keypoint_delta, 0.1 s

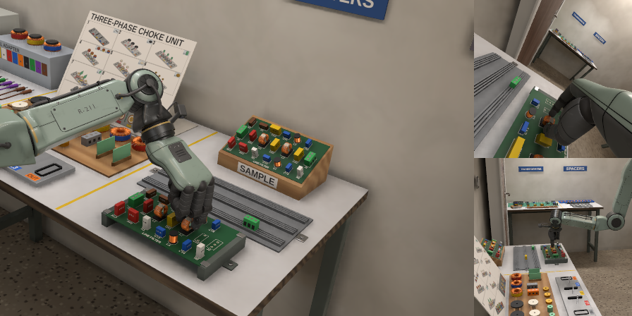R -28 566 851, 4 100 -4, 76 -5 -65, 9, tips 20 36 148, 21 74 151, 8 54 76, -14 52 67. Base. Camera 628, 5 45 89, 99 -12 0

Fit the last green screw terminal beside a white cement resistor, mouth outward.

R500494500497500503503500497t500499500i500502500m500500502r500499503 B500500500
